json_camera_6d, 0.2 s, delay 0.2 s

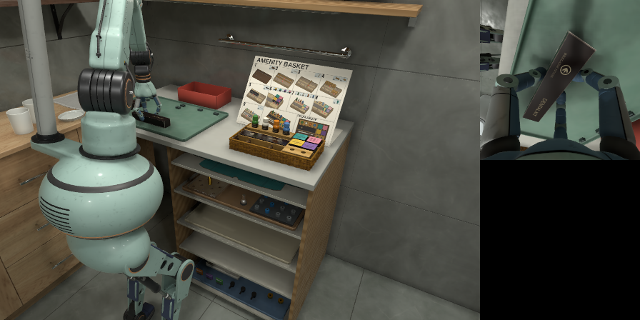R -400 -195 1392, -3 87 50, 50 -42 76, 42, tips 0 -32 147, 22 15 145, -23 16 145. Base. Camera 1390, 2 -87 -50
{"arm": {"position": [-0.400, -0.195, 1.392], "rotation": [-0.866, -0.267, 0.422, 0.499, -0.418, 0.759], "gripper": 0.042, "thumb": [0.000, -0.032, 0.147], "index": [0.022, 0.015, 0.145], "middle": [-0.023, 0.016, 0.145]}, "base": [0.000, 0.000, 0.000]}

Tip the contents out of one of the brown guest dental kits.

{"arm": {"position": [-0.400, -0.200, 1.388], "rotation": [-0.885, -0.248, 0.393, 0.464, -0.425, 0.777], "gripper": 0.027, "thumb": [0.000, -0.020, 0.143], "index": [0.020, 0.007, 0.143], "middle": [-0.018, 0.008, 0.143]}, "base": [0.000, 0.000, 0.000]}
